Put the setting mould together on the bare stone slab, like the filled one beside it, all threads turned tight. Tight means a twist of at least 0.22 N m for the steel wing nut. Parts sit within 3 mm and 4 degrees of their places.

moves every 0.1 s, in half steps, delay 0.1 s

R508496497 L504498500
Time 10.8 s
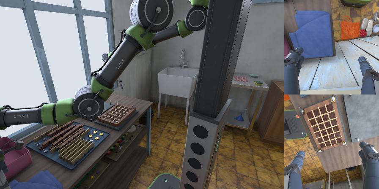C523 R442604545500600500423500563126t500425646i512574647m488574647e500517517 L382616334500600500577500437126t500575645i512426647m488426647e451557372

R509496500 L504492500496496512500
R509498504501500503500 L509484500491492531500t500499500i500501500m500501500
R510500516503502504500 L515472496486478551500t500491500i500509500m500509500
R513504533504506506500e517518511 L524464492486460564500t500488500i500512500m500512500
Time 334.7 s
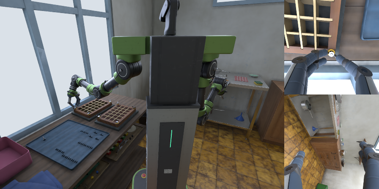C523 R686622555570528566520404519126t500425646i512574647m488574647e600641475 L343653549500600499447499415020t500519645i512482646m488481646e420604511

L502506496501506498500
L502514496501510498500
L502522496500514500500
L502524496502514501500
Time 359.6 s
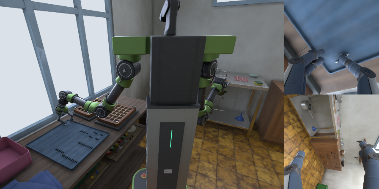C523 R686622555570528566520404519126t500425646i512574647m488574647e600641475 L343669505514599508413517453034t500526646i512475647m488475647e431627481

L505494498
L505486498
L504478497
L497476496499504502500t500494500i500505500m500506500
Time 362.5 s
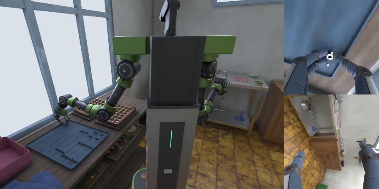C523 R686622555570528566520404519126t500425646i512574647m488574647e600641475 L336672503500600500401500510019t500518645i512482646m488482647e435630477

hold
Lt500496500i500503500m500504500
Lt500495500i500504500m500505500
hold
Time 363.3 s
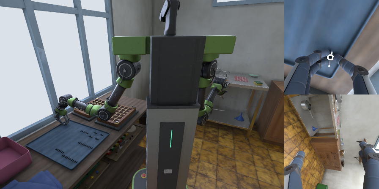C523 R686622555570528566520404519126t500425646i512574647m488574647e600641475 L336672503500600500401500510008t500513646i512487647m488487647e435630477

Lt500495498i500502499m500503498
Lt500493497i500503499m500504498
L501496498
L503490499t500495498i500503499
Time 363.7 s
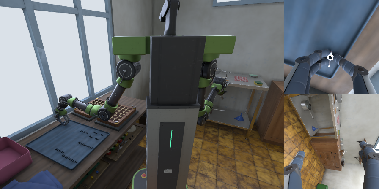C523 R686622555570528566520404519126t500425646i512574647m488574647e600641475 L336672503500600500401500510007t500512645i512488646m488487647e435630477

L501486498
L501482498m500505498
hold
hold
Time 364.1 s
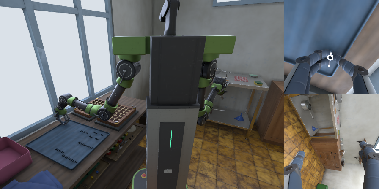C523 R686622555570528566520404519126t500425646i512574647m488574647e600641475 L336670503500600500401500510007t500512645i512488646m488487647e435630477

hold
hold
L505484509
L511468523500502500500
L522438555500506500500
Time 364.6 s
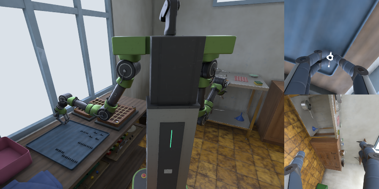C523 R686622555570528566520404519126t500425646i512574647m488574647e600641475 L336669504500600500401500510007t500512645i512488646m488487647e435630478

L533414587500508500500
L545408622500512500500
L554420649498514499500
L562448664499516497500
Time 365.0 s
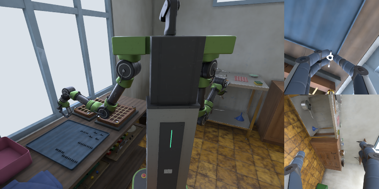C523 R686622555570528566520404519126t500425646i512574647m488574647e600641475 L341657519500600500401500515007t500512645i512488646m488487647e434628485

L565470672499516497500
L566490673499516497500
L564496670500516500500
L557498655500516500500
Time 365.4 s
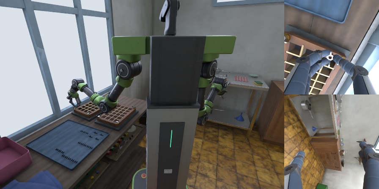C523 R686622555570528566520404519126t500425646i512574647m488574647e600641475 L352652548501600498403501524007t500512645i512488646m488487647e435623498

L551498632500514500500
L537498596
L524498561503506499500
L513498529
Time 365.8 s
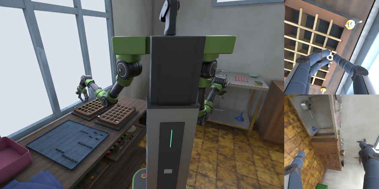C523 R686622555570528566520404519126t500425646i512574647m488574647e600641475 L359652569501600498405502531007t500512645i512488646m488487647e435619507

Lt500496499i500504498
hold
hold
B501500500
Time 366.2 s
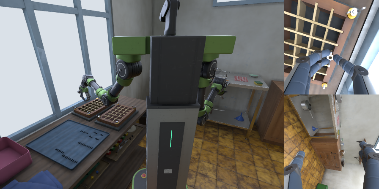C523 R686622555570528566520404519126t500425646i512574647m488574647e600641475 L360652571501600499405502532007t500512645i512489646m488488646e435619508

B507496500
B520489499
B533482499
B543477499
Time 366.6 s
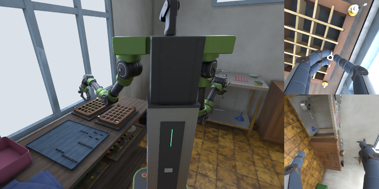C523 R688621559570527566520404518126t500425646i512574647m488574647e604641482 L362652576502600500405502532007t500512645i512489646m488488646e439619516

B549473499
B549473498
B544476498
L497496492500500500500 B535481499
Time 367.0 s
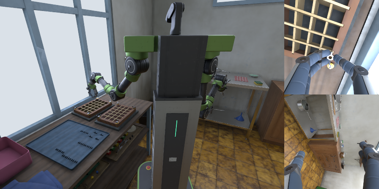C523 R701623581571528565521404519126t500425646i512574647m488574647e615641503 L375652600501600498406502533007t500512645i512489646m488488646e451619537

B523487500
B509495500
hold
hold
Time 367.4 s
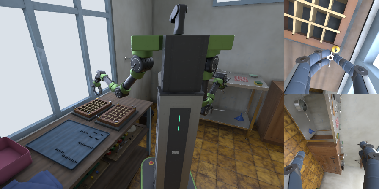C523 R705623589571528565521404519126t500425646i512574647m488574647e618642508 L380652608501600498406501533007t500512645i512489646m488488646e454619543

hold
hold
Li500502499
hold
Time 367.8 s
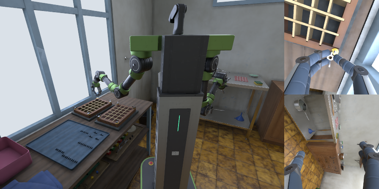C523 R704622588571528565520404519126t500425646i512574647m488574647e618641508 L379652607501600498406502533007t500512645i512489646m488488646e454619543

hold
hold
hold
hold
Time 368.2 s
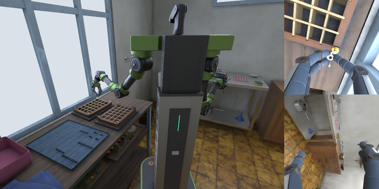C523 R705622588571528565520404519126t500425646i512574647m488574647e618641508 L379652607501600499406502533007t500512645i512488646m488488646e454619543

hold
hold
L494500499
L487504500501500503500
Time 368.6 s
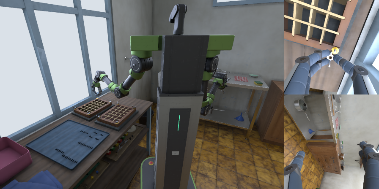C523 R705622588571528565520404519126t500425646i512574647m488574647e618641508 L379652607501600498406502533007t500512645i512488646m488488646e454619543

L483510503
L483514503
L490514502
L496514500
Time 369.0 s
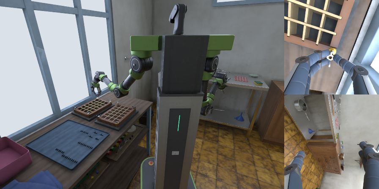C523 R705622588571528565520404519126t500425646i512574647m488574647e618641508 L376654607500600499406501533007t500512645i512488646m488488646e453617543

L498512499
L501510498
L501508498
L501506498
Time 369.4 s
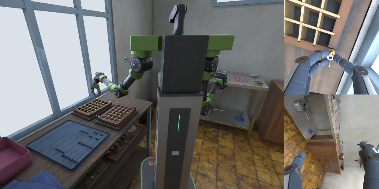C523 R705622588571528565520404519126t500425646i512574647m488574647e618641508 L376656608500600499406501533007t500512645i512488646m488488646e453618543

L501504498
L501504498
hold
hold
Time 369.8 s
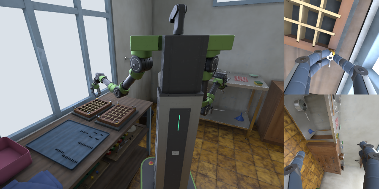C523 R705622588571528565520404519126t500425646i512574647m488574647e618641508 L376657608500600499406501533007t500512645i512488646m488488646e453618543

hold
L504500497
L504504497
L501506498
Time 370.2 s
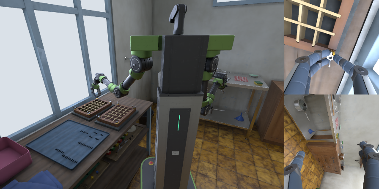C523 R705622588571528565520404519126t500425646i512574647m488574647e618641508 L376658608500600499406501533007t500512645i512488646m488488646e453618543

L501506498t500496499i500502500m500503499
Lt500499500i500501500m500501500
Lt500501500i500499500m500499500
Lt500502500i500498500m500498500
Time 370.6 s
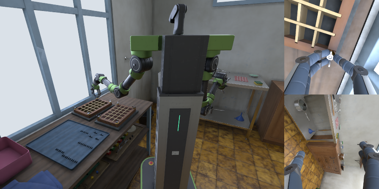C523 R705622588571528565520404519126t500425646i512574647m488574647e618641508 L376659608500600499406501533009t500513646i512487646m488487647e453618543

Lt500504500i500497500m500496500
Lt500505500i500496500m500495500
Lt500507500i500493500m500494500
Li500495500
hold
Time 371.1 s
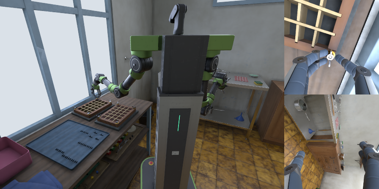C523 R705622588571528565520404519126t500425646i512574647m488574647e618641508 L376659608500600499406501533021t500520646i512481646m488481647e453618543

hold
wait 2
L512494517502504501500t500507500i500493500m500493500
L528490534502508501500
L551488536502508501500
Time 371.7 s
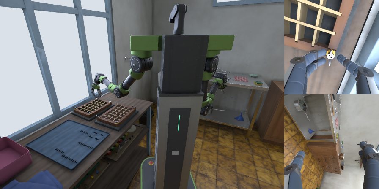C523 R704622588571528565520404519126t500425646i512574647m488574647e618641508 L377659610500600499406500535032t500525646i512476646m488476647e454618544

L568488520
L571492483
L558496450
L527498431
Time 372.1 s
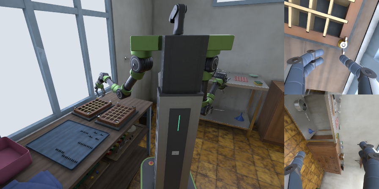C523 R705622588571528565521404519126t500425646i512574647m488574647e618641508 L388657610499600500407499536038t500528646i512473646m488473647e460623541

L495498428
L463498444
L445500462
L438500494
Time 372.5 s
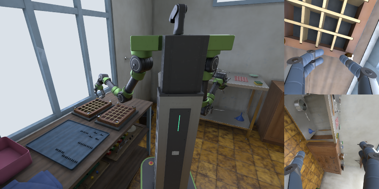C523 R705622588571528565521404519126t500425646i512574647m488574647e618641508 L384657600500600500407500536037t500527646i512473646m488473647e460626536

L443500521
L466500546t500503500
L493498559
L527498553t500504500
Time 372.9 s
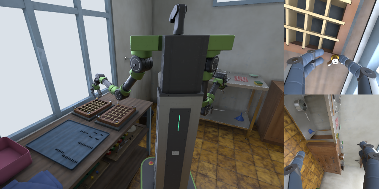C523 R704622588571528565520404519126t500425646i512574647m488574647e618641508 L378658605500600499407500536037t500527645i512473646m488473647e455620541

L549498535
L561498503
L558498473
L535498448t500498500
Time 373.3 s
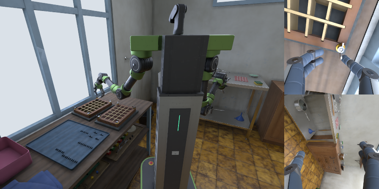C523 R705622588571528565520404519126t500425646i512574647m488574647e618641508 L386658609499600500407500536042t500532646i512473646m488473647e459623541

L507498436t500496500
L475500443t500495500
L449500459t500495500
L439500492t500497500
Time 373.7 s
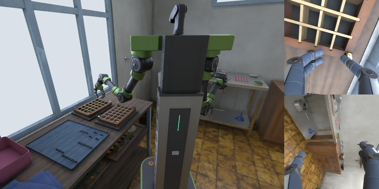C523 R705622588571528565521404519126t500425646i512574647m488574647e618641508 L385658601500600500407500537036t500527645i512473646m488473647e460626536

L442500523
L467500549t500502500
L495500560t500504500
L531498551
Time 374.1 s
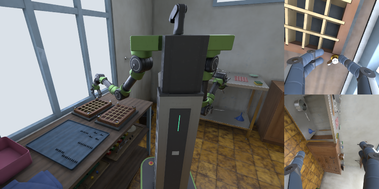C523 R704622588571528565520404519126t500425646i512574647m488574647e618641508 L378658606500600499407500536035t500526645i512473646m488473647e455620541

L553496533t500504501
L562496497
L555498469
L529498445
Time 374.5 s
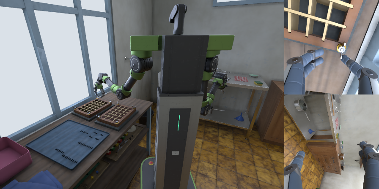C523 R705622588571528565520404519126t500425646i512574647m488574647e618641508 L386658608499600500407500536042t500532646i512473646m488473647e459623540

L502500436t500496499
L469500445t500495499
L446500465t500495499
L438500499
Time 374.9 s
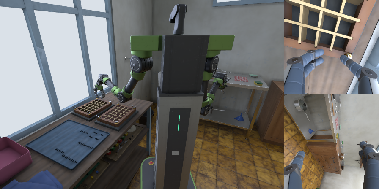C523 R705622588571528565521404519126t500425646i512574647m488574647e618641508 L384658600500600500407500537036t500526645i512473646m488473647e460626536

L445500526
L471500550t500503500
L500498558t500504501
L534498548t500504501
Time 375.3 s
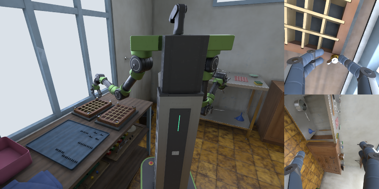C523 R704622588571528565520404519126t500425646i512574647m488574647e618641508 L378658606500600499407500536036t500526645i512473646m488473647e455620541

L556496527t500504501
L561498494
L553498466
L526498443t500498499
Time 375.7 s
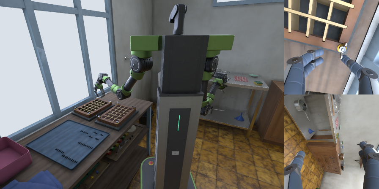C523 R705622588571528565520404519126t500425646i512574647m488574647e618641508 L386658608499600500407500536042t500532646i512473646m488473647e460624540

L500500437t500496499
L478502449t500495499
L468502466t500495499
L469502485
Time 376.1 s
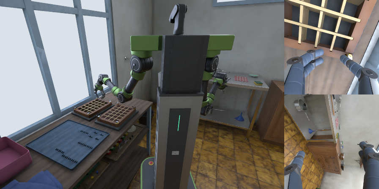C523 R705622588571528565521404519126t500425646i512574647m488574647e618641508 L385658601500600500407500537036t500527645i512473646m488473647e461626535

L475502497
L484500501t500502501
L491500500t500504501
Lt500505502
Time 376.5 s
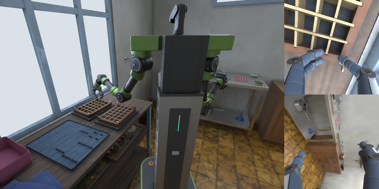C523 R705622588571528565521404519126t500425646i512574647m488574647e618641508 L383658600500600500407500537033t500523644i512473646m488473647e459625536

Lt500507502
Lt500508502
Lt500508502
Lt500508501
